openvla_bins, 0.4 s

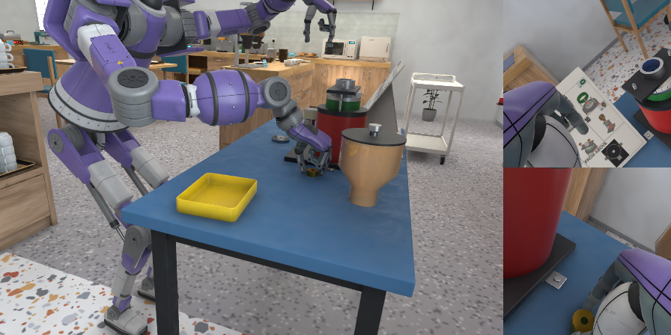R 152 5 878, 1 85 53, 97 12 -22, 15, tips 16 26 124, 15 66 126, 7 45 63, -10 43 56. L 209 -402 1098, -4 94 35, -83 -23 50, 40, tips 15 -9 125, 15 -84 126, 7 -44 74, -10 -40 66. Base. Camera 1057, 4 -94 -34

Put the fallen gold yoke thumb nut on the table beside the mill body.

126 94 115 127 128 128 82 127 119 128 128 138 128 128 126 134 128 126 133 128 128 128 128 128 128 106 128 128 128 128 128 128 128 128 128 128 128 128 128 128 128
